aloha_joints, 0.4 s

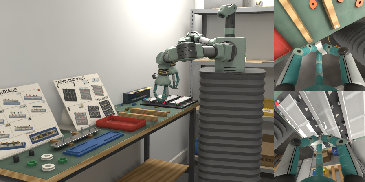R joints 110 50 -126 117 -106 82 -69, 406 -274 117, -11 -1 -99, 27 -96 -2, 16, tips 0 -16 146, 14 8 145, -14 8 145. L joints 97 62 -108 126 -120 84 -65, 405 267 119, 7 -11 -99, -24 -97 9, 16, tips 0 19 147, 11 -8 146, -12 -9 145. Torso joints 433. Base. Camera 63 2350 505, 23 -96 -16, -97 -23 0
[1.692, 1.084, -1.881, 2.192, -2.088, 1.471, -1.126, 0.11, 0.000, 0.019, 0.147, 0.011, -0.008, 0.146, -0.012, -0.009, 0.145, 1.925, 0.867, -2.207, 2.047, -1.846, 1.437, -1.196, 0.11, 0.000, -0.016, 0.146, 0.014, 0.008, 0.145, -0.014, 0.008, 0.145, 0.433, 0.000, 0.000, 0.000]

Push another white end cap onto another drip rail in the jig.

[1.694, 1.081, -1.880, 2.197, -2.091, 1.474, -1.119, 0.00, 0.000, 0.011, 0.144, 0.010, -0.002, 0.144, -0.013, -0.004, 0.144, 1.926, 0.873, -2.209, 2.049, -1.847, 1.436, -1.199, 0.01, 0.000, -0.011, 0.144, 0.011, 0.005, 0.144, -0.009, 0.003, 0.142, 0.433, -0.001, -0.003, -0.001]
